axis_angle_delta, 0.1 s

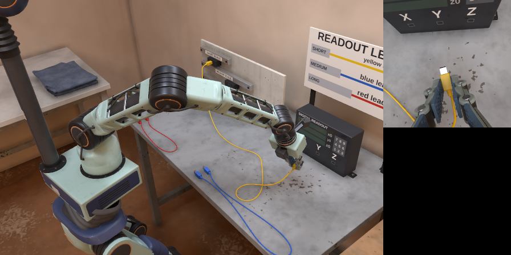R 503 -442 90, 46 2 -89, 3 -100 -1, 16. Base. Camera -382 -889 919, 56 60 -56, 69 -72 -8

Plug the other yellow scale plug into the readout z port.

position: 3.4 -3.8 -1.6; rotation: -0.02 -0.05 -1.00 9.2; gripper: 0.0
base: 0.0 0.0 0.0
